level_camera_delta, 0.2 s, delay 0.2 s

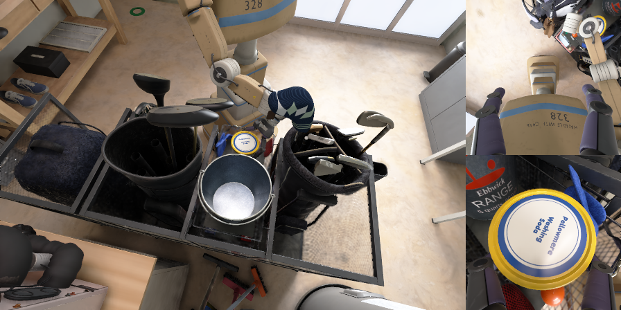R 80 793 429, -57 71 -40, -52 6 85, 94, tips 0 -58 146, 0 53 147. L 235 336 734, 0 100 0, -84 0 -54, 126, tips 0 75 146, 0 -74 147. Camera 1612, 2 90 44, 100 -3 0

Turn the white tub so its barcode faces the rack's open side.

R499498490500469503485t500518501i500470498 L500500500500500500500
